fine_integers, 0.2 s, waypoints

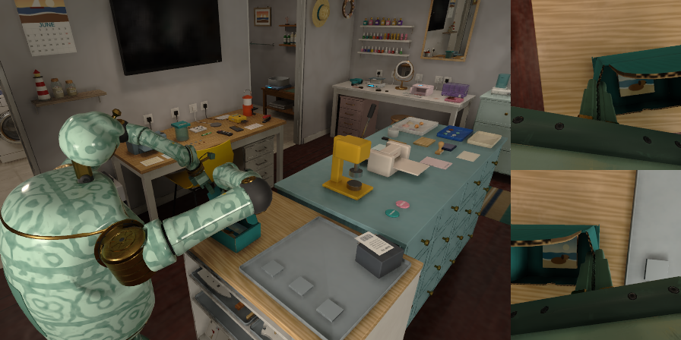R 555 -52 167, 44 6 -90, 28 -96 7, 2. L 547 164 169, 44 -5 -90, -28 -96 -9, 2. Base. Camera -107 -844 844, 60 67 -44, 73 -68 -3
55545,-5220,16736,30197,4599,7085,170,54691,16419,16949,-30048,4648,-6997,170,0,0,0

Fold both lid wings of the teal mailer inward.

55021,-4461,16362,30389,2189,7640,0,54147,15623,16564,-30220,2360,-7819,2,2,5,0
